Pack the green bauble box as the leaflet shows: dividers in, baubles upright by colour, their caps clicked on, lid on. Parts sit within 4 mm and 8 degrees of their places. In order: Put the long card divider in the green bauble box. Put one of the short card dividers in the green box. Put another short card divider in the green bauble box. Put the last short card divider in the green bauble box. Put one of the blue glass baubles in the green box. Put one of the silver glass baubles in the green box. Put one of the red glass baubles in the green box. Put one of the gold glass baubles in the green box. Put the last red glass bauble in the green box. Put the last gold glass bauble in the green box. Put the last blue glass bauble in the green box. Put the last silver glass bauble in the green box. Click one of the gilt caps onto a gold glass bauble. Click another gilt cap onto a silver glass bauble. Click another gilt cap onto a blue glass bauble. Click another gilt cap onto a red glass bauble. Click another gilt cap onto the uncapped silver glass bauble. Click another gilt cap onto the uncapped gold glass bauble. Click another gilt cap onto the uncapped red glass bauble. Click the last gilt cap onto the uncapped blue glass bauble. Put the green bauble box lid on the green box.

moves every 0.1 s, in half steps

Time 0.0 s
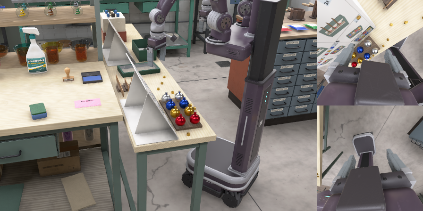C530 R582654785501600500556500583094e617540767 L504655641500600500557500582094e546547660

R503500500 L503498500
B501501503
L501498502 B502502511
B503505521
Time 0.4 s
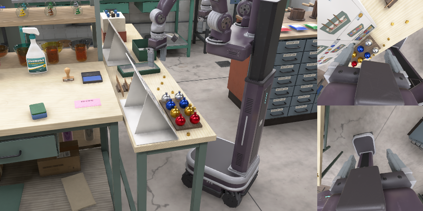C530 R580655784501600500555500584094e616540767 L504654638500600500555500584094e546547659

R500498500 B505507532
B507510542
B509512551
B510514559
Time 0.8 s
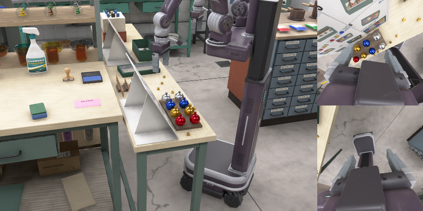C530 R565654776501600500543500590094e605540764 L510654621500600500543500590094e548547648

B511515566
B511517572
B512518575
B513519579
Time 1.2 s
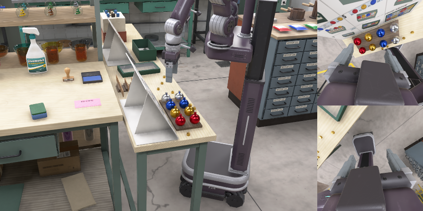C530 R544654758501600500522500597094e586540755 L523654594500600500523500597094e555547630

B513519581
B512519580
B512519578
B512518574
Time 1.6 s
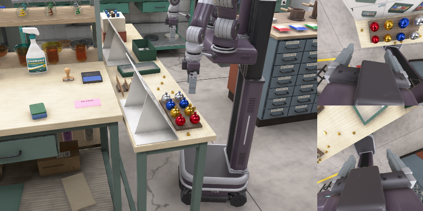C530 R525654733501600501499500600094e567540740 L544655570500600500499500600094e566547612

B511516569
B510515563
B509513555
B508511547
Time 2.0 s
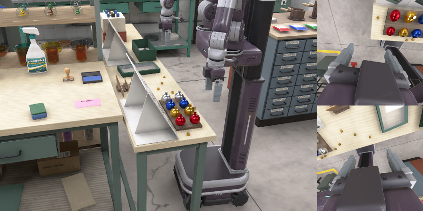C530 R516654712501600501481499598094e555540726 L564655554500600500481500598094e579547600

B506508538
B505506528
B503504517
hold
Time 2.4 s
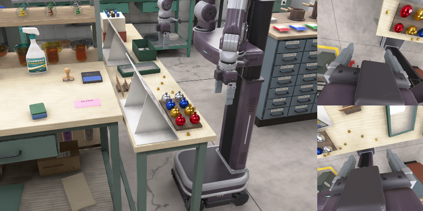C530 R513654703501600501473500596094e550540718 L573655550500600500474500596094e585546595

hold
hold
hold
hold
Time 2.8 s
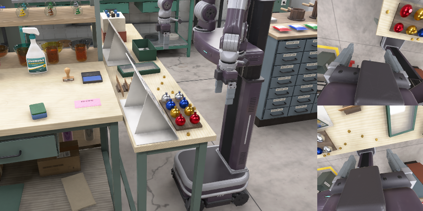C530 R513654703501600501474500596094e550540718 L573654550500600500474500596094e585547595

R500496500500500500460
R494480500500496500460
R486470496500488500460
R470486489500478500468
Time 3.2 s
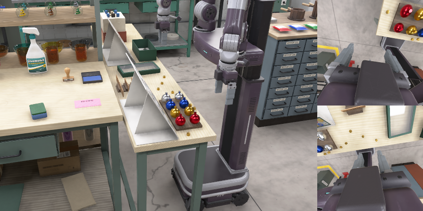C530 R511650702500600501468500595028e551539719 L573655550500600500474500596094e585547595

R456512482500468500500
R448528479500462500500
R447534477500462500500
R448536479498462501500
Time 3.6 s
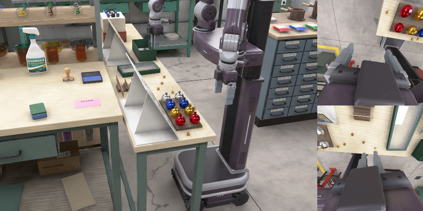C530 R500657697501600501443500582021e541543714 L572655550500600500474500596094e585547595

R448536479498462501500
R451536479498462501500
R451536479498462501500
R448534479498460501500
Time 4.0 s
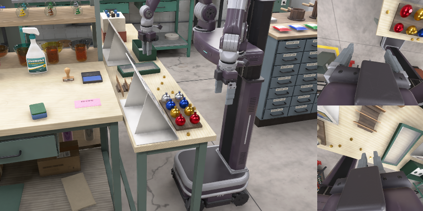C530 R489665692502600501422501563021e529551709 L573655550500600500474500596094e585547595

R448534479500460503500
R448536479500462503500
R448536479498462501500
R448534479498462501500
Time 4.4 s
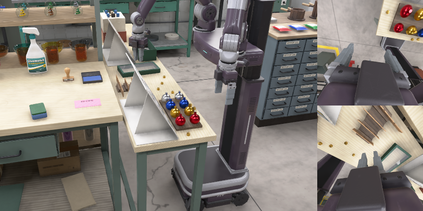C530 R477673688502600501407501538021e519561705 L572655550500600500474500596094e585547595

R448534479500462503500
R449536477500462503500
R449534477497462503500
R449534477498460501500
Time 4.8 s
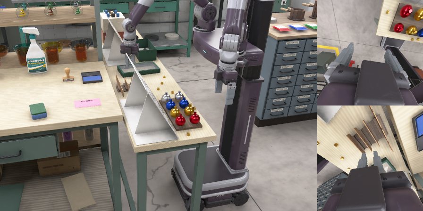C530 R466680683501600501401501510021e511572702 L572655550500600500474500596094e585546595

R448534479498462501500
R448536479498462501500
R451534479500462503500
R459530482500468503500
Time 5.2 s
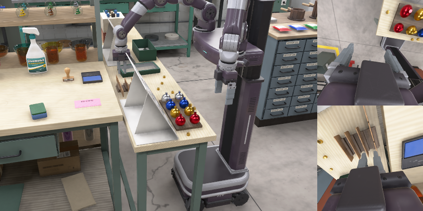C530 R455688678502600501402502482021e505585699 L572655550500600500474500596094e585546595

R468522487497476503500
R479512491497484503500
R489506496500492503500
R497502500
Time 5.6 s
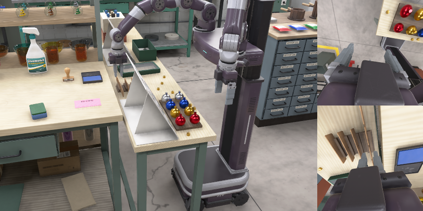C530 R451691676501600501404501472021e502592697 L573655550500600500474500596094e585546595

hold
hold
hold
R500498503
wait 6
R503498503
hold
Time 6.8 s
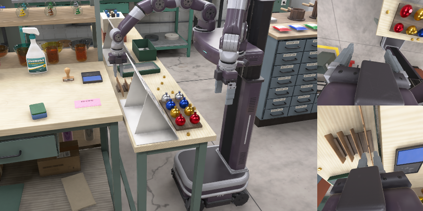C530 R451691676500600501404501472021e502592697 L573655550500600500474500596094e585546595

R503496503
hold
hold
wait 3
R509520492499498498500
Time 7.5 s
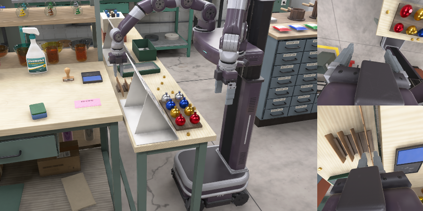C530 R451691676500600501404501472021e502592697 L573655550500600500474500596094e585546595

R514542483
R513548484
R505542490
R503530497
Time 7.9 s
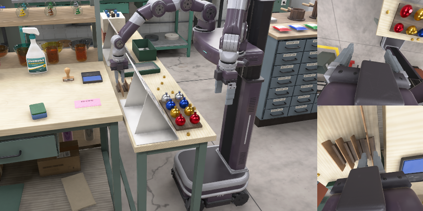C530 R453700673501600501404502471021e502600695 L572655550500600500474500596094e585546595

R503516500
R503504503
hold
hold
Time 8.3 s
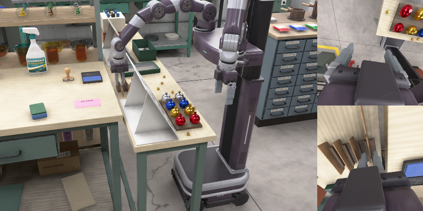C530 R453702673501600501404501471021e502601695 L573655550500600500474500596094e585546595

R501498502498500501478
hold
hold
hold
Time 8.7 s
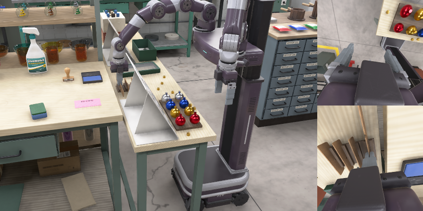C530 R453702673500600500404500472002e502601695 L572655550500600500474500596094e585546595

hold
hold
R503480503
R503460503
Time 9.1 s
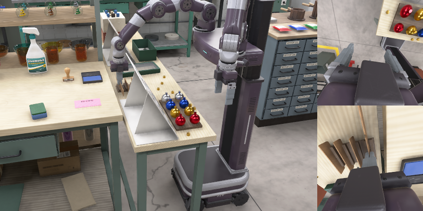C530 R453700673501600500404501472001e502600695 L572655550500600500474500596094e585546595

R504436502
R505422506
R510422531502506499500
R518432561502514499500
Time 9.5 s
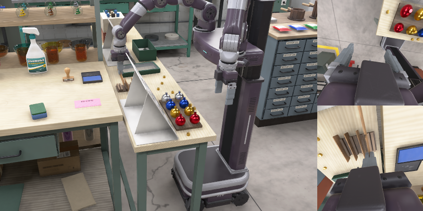C530 R454685677500600500403500475001e505587697 L573655550500600500474500596094e585546595

R527454590502520499500
R530476606502520499500
R530488613502518499500
R530492613502516499500
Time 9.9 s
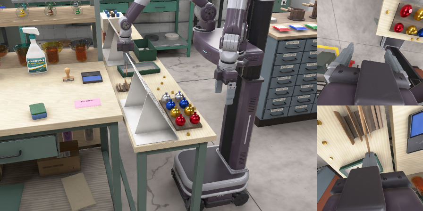C530 R461680698501600500401501488001e508574709 L573655550500600500474500596094e585546595

R529492612500512500500
R528492613500508500500
R526494617502506499500
R526494617
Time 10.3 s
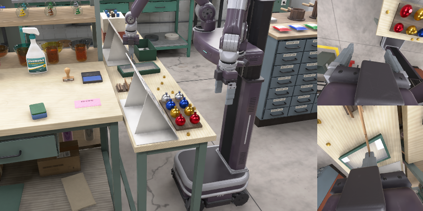C530 R467679722501600499400501494001e510568723 L573655550500600500474500596094e585547595

R522496615503500500500
R523496617503496500500
R521496618503494500500
R520498617503492500500
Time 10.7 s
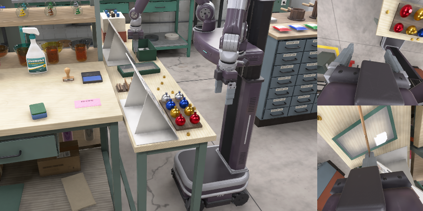C530 R472678746501600500400501491001e513565737 L573654550500600500474500596094e585547595

R519500618503488500500
R517500619503486500500
R516500618503484500500
R516500618502484499500
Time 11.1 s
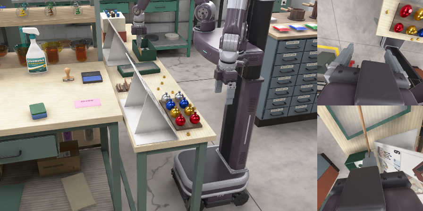C530 R476679770501600500402501480001e515567751 L572654550500600500474500596094e585547595

R516500618502482499500
R514500619501480502500
R514502619501478502500
R515502613503478500500
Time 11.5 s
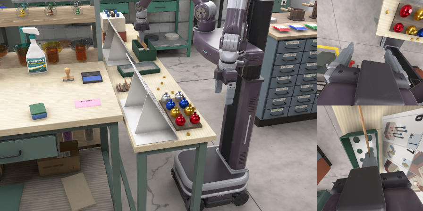C530 R479679795501600499406501466001e518572765 L572654550500600500474500596094e585547595

R512502595503480500500
R508500574503484500500
R506498550503490500500
R505498527501496502500
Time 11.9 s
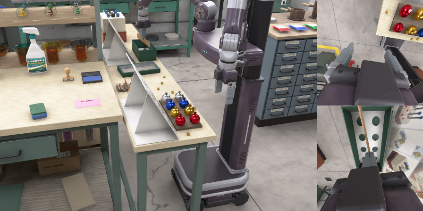C530 R481679809501600500410501457001e519577773 L572654550500600500474500596094e585547595

R502498512501498502500
hold
hold
hold
R503500500
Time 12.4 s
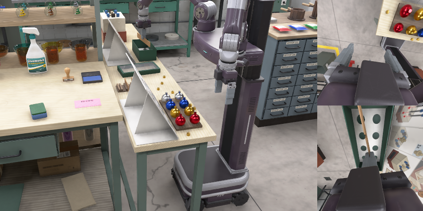C530 R480680809501600501410501456001e520577774 L572654550500600500474500596094e585547595

hold
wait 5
R500498497
hold
hold
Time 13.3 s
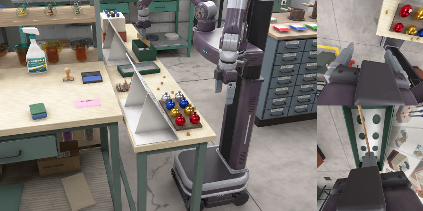C530 R480680809501600501410501456001e520577773 L572654550500600500474500596094e585547595

hold
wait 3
R505516503
R508534504
R507544505500508500500
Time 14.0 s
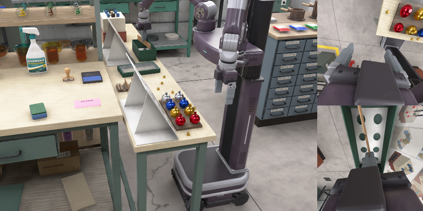C530 R481685810501600500410501457001e519580774 L572654550500600500474500596094e585547595

R505546503501518502500
R504544502501524502500
R503542500501522502500
R503542500500514500500
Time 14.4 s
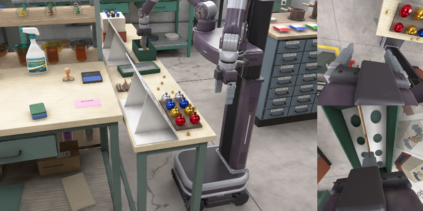C530 R482695810501600500404501471001e518587776 L572654550500600500474500596094e585547595

R503542500
R501530502
R500518500
R502508499
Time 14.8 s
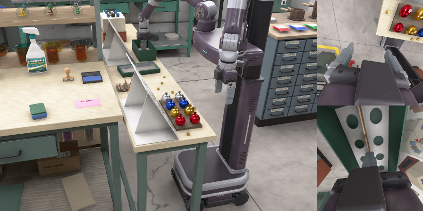C530 R482701810501600500404501472001e516593777 L572654550500600500474500596094e585547595

hold
R503500500501500502500
hold
hold
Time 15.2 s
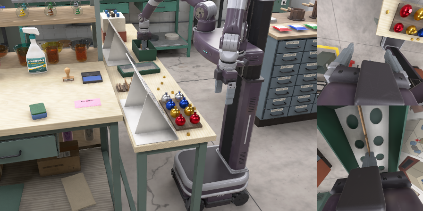C530 R482701810501600500404501472001e517593778 L572654550500600500474500596094e585547595

R502500499501500502510
hold
R501498502
hold
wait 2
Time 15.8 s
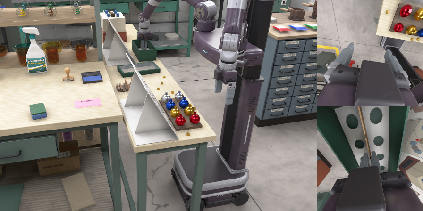C530 R482701810500600500404500473011e517593778 L572654550500600500474500596094e585547595

R502478499
R502454499
R502430499
R502416493499500498510
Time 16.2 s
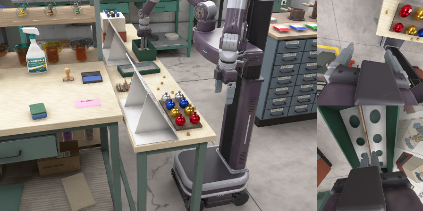C530 R482693810500600501404500473011e518586776 L572654550500600500474500596094e585547595

R498420470
R492434441
R487462417
R485488402
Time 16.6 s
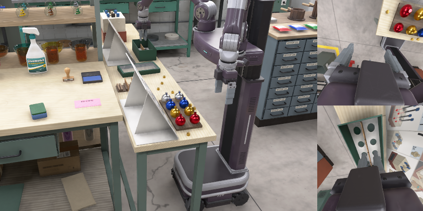C530 R480679799500600501404500473021e519573768 L573654550500600500474500596094e585547595

R485500392
R485500392
R486500394
R485500392
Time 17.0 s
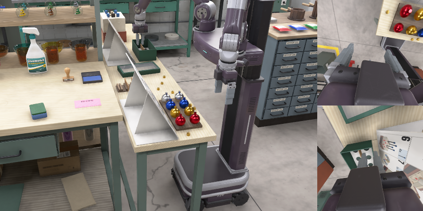C530 R476679777501600501404501473021e516569756 L572654550500600500474500596094e585547595

R486504394
R485506392497498500500
R486508394
R486512394
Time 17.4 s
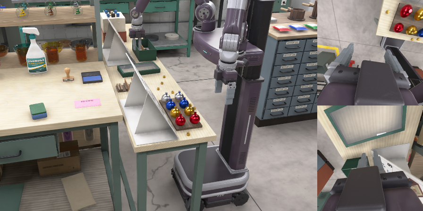C530 R472681754501600501404501472021e512567743 L572654550500600500474500596094e585547595

R486514394
R485516392
R485516395
R485516395
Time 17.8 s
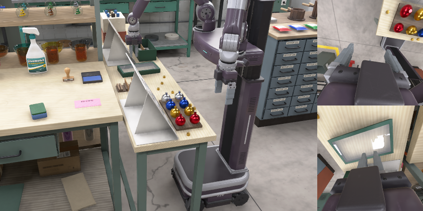C530 R468684732501600501404501472021e509570729 L572654550500600500474500596094e585547595

R486514397
R486514394
R486516394
R486518394
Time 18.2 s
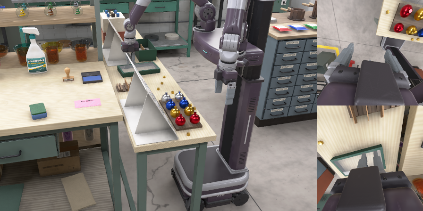C530 R465687709501600501404501472021e507575716 L573655550500600500474500596094e585546595

R486516397
R485514402
R490512420
R494510440
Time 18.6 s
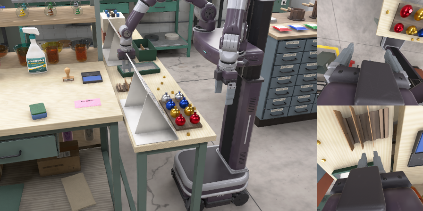C530 R461691689501600501404501472021e506582704 L572655550500600500474500596094e585546595

R493506461
R498502479
hold
hold
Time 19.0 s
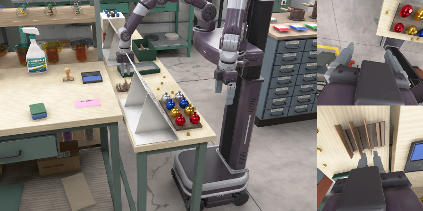C530 R460692683501600501404501472021e505584701 L573655550500600500474500596094e585546595

hold
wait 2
R501500504
hold
hold
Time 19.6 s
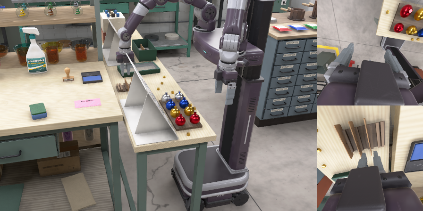C530 R460692683501600501404501472021e505584701 L573655550500600500474500596094e585546595

hold
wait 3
R503516495500498500500
R504536489
R502544490
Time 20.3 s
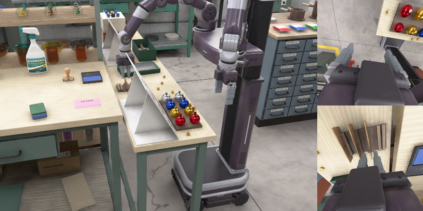C530 R460697682501600501404501471021e505588700 L573655550500600500474500596094e585546595

R502538496
R502526499
R501514502
hold
